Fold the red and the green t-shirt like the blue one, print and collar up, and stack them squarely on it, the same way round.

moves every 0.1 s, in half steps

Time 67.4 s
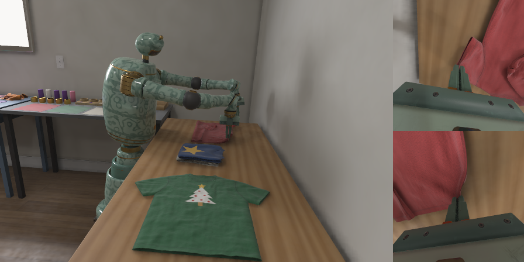C518 R549619595500600500600500495003e495558548 L572608669521598499402521505002e498556706

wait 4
R497498500
hold
hold
hold
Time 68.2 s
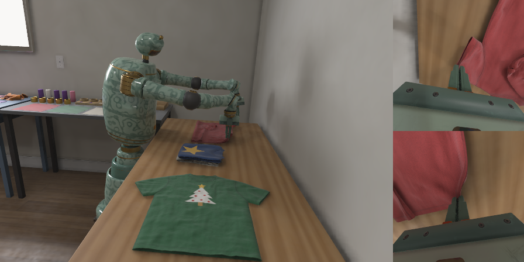C518 R549619595500600500600500495003e494558548 L572608669521598499402521505002e498556706

R496494501499500498500 L487488500500500497500
R492492499499500496500 L476478502501500494500
R489490499501500494500 L467472504499500493500
R487490500501500494500 L463474502498500494500
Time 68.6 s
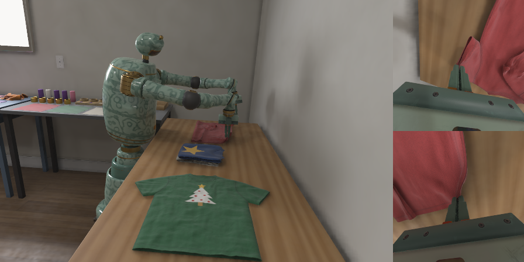C518 R548618595503600500600497495003e494557545 L568604669524597499403524505002e496555712

R487492500499498496500 L460476502499500496500
R486492501499500496500 L457478504501500494500
R484492503501500494500 L454480504499500493500
R483492501499500493500 L450482502499500493500
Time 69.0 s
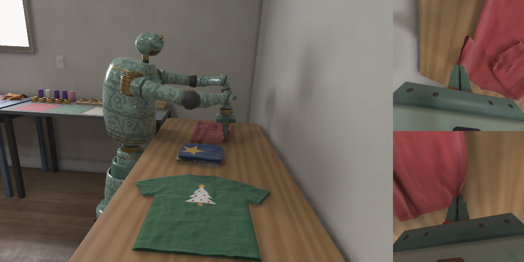C518 R545616595507600500600493495003e493556542 L559599670530595498405530504002e492554721

R484492500499500493500 L447486502499500493500
R483494501499500493500 L447488505501500492500
R482496500499500493500 L444494504501500492500
R480498501499500493500 L444498504499500493500
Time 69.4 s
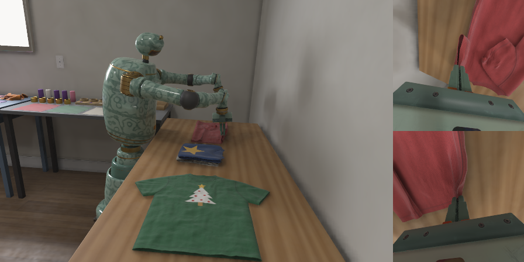C518 R541615596513599499599487495003e492556538 L548597670536593498407536504002e486553730

R480498501499500493500 L443502503499500493500
R481500502499500493500 L443506503501500492500
R482502500499500493500 L444512504501500492500
R482504500501500492500 L447516505499500493500
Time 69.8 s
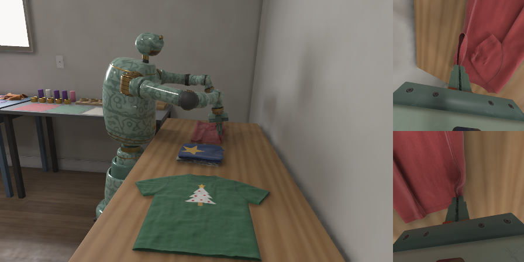C518 R537615596518598499598482495003e491556534 L536598671542591498410542504002e480554737

R481504502501500492500 L449520503499500493500
R483506501499500493500 L450522502500500490500
R484506500499500493500 L453526502500500490500
R483508501499500493500 L456530503501500492500
